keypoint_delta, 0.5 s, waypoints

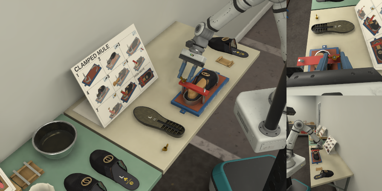R 182 1035 1225, -39 75 -53, -81 0 59, 36. Base. Camera 1156, 0 68 73, 100 0 0

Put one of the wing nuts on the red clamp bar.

R515500486440500543503500510
